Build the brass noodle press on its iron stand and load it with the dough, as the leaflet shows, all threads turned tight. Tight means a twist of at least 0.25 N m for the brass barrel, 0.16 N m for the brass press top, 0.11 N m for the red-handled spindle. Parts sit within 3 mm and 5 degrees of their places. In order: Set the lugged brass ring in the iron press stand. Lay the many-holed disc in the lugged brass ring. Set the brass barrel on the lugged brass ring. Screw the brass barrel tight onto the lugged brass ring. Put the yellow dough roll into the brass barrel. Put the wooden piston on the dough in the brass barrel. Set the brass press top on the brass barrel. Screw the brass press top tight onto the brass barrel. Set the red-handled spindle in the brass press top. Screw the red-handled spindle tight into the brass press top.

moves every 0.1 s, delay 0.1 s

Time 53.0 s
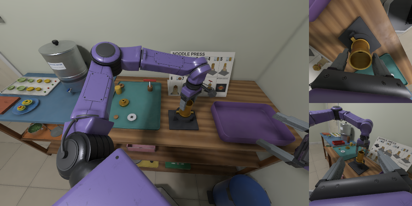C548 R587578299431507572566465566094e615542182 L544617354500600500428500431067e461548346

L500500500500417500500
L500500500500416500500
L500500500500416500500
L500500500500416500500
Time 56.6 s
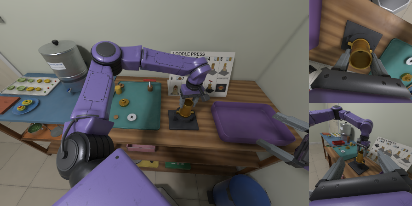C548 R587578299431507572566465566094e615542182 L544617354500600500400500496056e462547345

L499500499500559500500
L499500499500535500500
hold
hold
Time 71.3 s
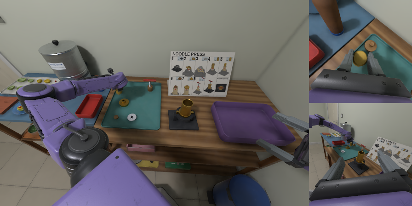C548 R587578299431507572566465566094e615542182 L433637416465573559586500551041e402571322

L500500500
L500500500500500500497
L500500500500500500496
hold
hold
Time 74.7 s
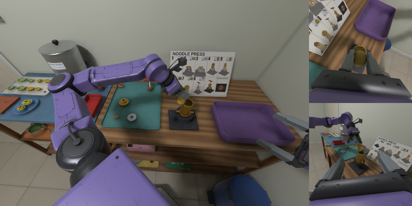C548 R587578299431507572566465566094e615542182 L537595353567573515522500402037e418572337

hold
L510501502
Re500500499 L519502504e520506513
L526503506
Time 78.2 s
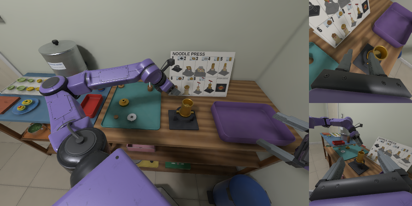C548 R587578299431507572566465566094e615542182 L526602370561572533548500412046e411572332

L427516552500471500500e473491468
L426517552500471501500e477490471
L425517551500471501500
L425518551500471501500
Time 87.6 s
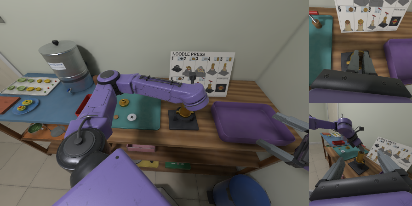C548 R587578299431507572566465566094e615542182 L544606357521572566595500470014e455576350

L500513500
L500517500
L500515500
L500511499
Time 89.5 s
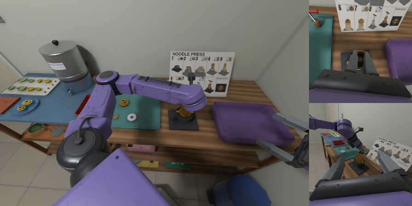C548 R587578299431507572566465566094e614542182 L543606357521573566596498471019e454577350

L442494522490482486500
L431509526488478484500
L426516527487476484540
L424519527485475485540
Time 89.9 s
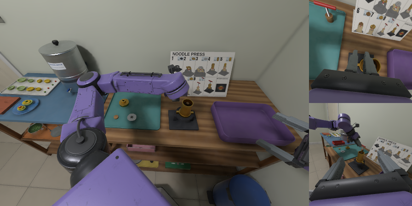C548 R587578299431507572566465566094e615542182 L526603364520576562598482490022e437576347

L424519526484474486540
L424520526483473488524
L423521526482473490500
L423523525481472492500
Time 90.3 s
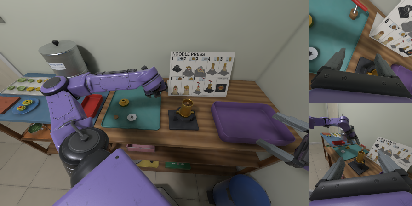C548 R587578299431507572566465566094e615542182 L503610372516583553593469521084e413573334

L423524525479472493500e466483459
L424524524477471495500e476486468
L424525523475471498500
L424525522474471500500
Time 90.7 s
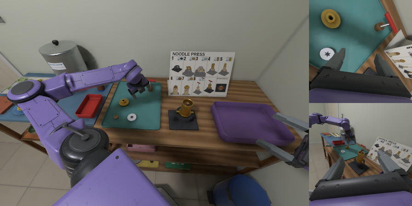C548 R587578299431507572566465566094e615542182 L479617380509593537579471554084e401567320

L425526521473471501500
L431528519475473501500
L441531516478477501500
L459532511484484501500
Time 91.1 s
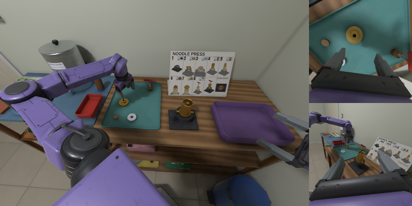C548 R587578299431507572566465566094e615542182 L457625386502599511559490580084e399566318

L476530506491490501500
L489521503
L496512501
L499505500
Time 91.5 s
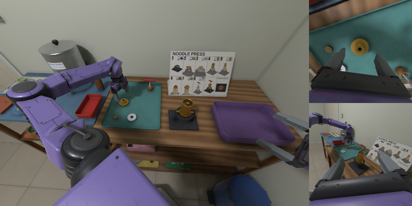C548 R587578299431507572566465566094e615542182 L449634388500600500549500587084e401567320

L500502500500500500500
hold
hold
L500509499
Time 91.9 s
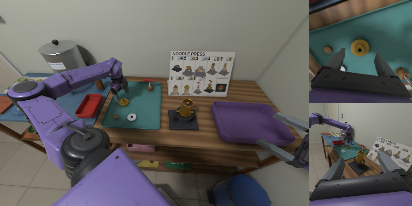C548 R587578299431507572566465566094e615542182 L448634388500600500549500587084e401567320

L499520498
L499529498
L499533499
L500531500e504501505
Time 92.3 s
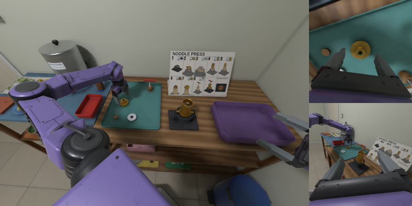C548 R587578299431507572566465566094e615542182 L448640388500600500549500587084e401568320

L500527500
L500519499
hold
hold
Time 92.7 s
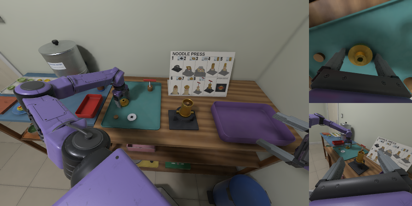C548 R587578299431507572566465566094e615542182 L448648388500600500549500587084e402569322

hold
hold
L500500500500500500492
hold
L500499500500500500492
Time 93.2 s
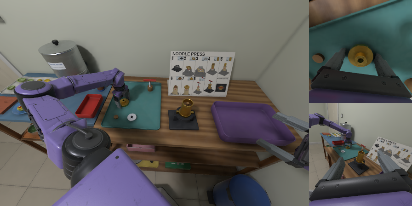C548 R587578299431507572566465566094e615542182 L448649388500600500549500587079e402569322

L500499500500500500492
L500499500500500500492
L500500500500500500492
hold
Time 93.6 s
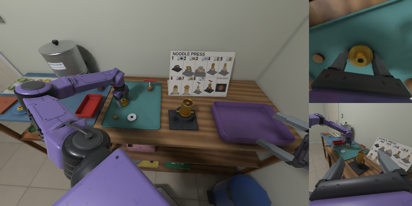C548 R587578299431507572566465566094e615542182 L448649388500600500549500587066e402569322

hold
L500500500500500500492
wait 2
L501488501
L504476502500499500500
L518462505500496500500
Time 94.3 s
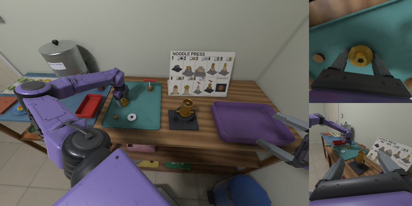C548 R587578299431507572566465566094e615542182 L448648388500600500549500587066e402569322

L535454509500492500500
L555455514500488500500
L569459518500486500500
L578465518500484500500
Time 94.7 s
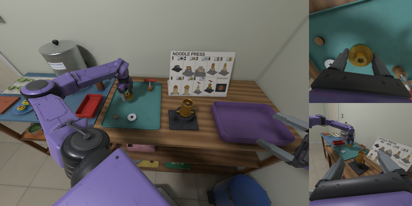C548 R587578299431507572566465566094e615542182 L459635391500600500541500591066e405570325

L582467516500482500500
L584466509501481500500
L585466501501480500500
L584465491501480500500e559509529
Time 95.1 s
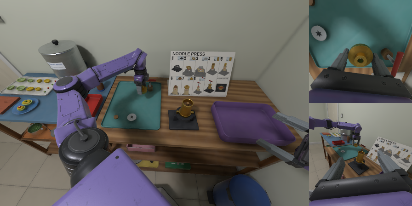C548 R587578299431507572566465566094e615542182 L484625395500600500523500597066e419575338

L583466482500479500500e558505524
L579467472500479500500
L576468462500479500500
L570469452500480500500
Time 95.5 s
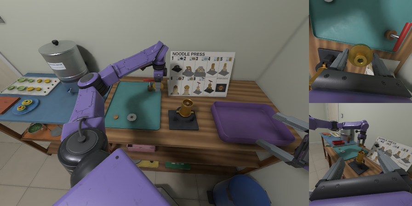C548 R587578299431507572566465566094e615542182 L509615390499600500501500600066e437577346

L566470444500480499500
L560471438500481499500
L555474434500481500500
L550479434500482500500
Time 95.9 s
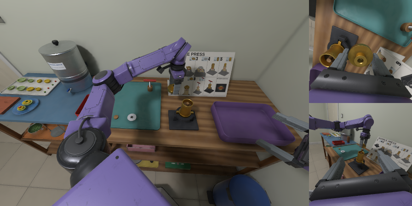C548 R587578299431507572566465566094e615542182 L527607376500600500482500598066e451576350

L545487439500484500500
L533501454500488500500
L520513472
L509516486
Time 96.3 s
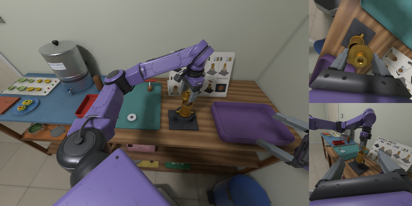C548 R587578299431507572566465566094e614542182 L542603357499600500464499593066e463576350

hold
hold
hold
hold
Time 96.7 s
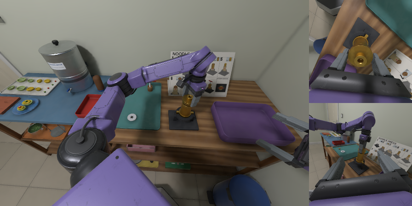C548 R587578299431507572566465566094e615542182 L544607354499600500463500593066e465579350

hold
L499502501
L498505501
L498507501
L499507500
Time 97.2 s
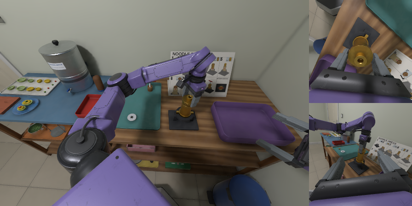C548 R587578299431507572566465566094e615542182 L544608354499600500463500593066e465579350

L499507500
L500507500
L500506500
L500505500
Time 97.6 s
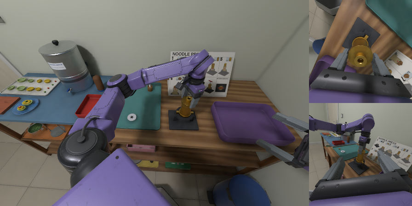C548 R587578299431507572566465566094e615542182 L544610354499600500463500593066e464581350

L500503500
hold
hold
L500501500500523500500
